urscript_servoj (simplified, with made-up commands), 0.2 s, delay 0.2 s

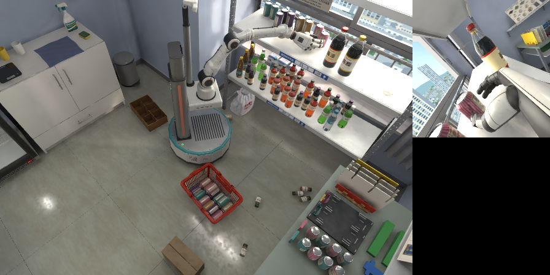R joints -7 27 68 -86 41 150, 936 -7 1146, 94 17 -28, 19 -98 2, 56, tips 21 27 177, 34 105 178, 9 104 178, -14 57 94, -30 56 84. Torso joints 306. Base. Camera -246 -1615 2333, 11 58 -81, 98 -18 1
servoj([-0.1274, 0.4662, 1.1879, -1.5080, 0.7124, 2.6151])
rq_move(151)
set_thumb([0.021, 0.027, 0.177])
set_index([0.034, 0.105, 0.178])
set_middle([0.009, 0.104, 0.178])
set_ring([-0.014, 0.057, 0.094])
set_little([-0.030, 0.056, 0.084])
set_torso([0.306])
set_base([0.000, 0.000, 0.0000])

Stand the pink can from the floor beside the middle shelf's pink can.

servoj([-0.0104, 0.4124, 1.2478, -1.1342, 0.3633, 2.3714])
rq_move(173)
set_thumb([0.022, 0.034, 0.176])
set_index([0.033, 0.098, 0.178])
set_middle([0.009, 0.098, 0.178])
set_little([-0.030, 0.056, 0.085])
set_base([0.000, 0.000, 0.0005])
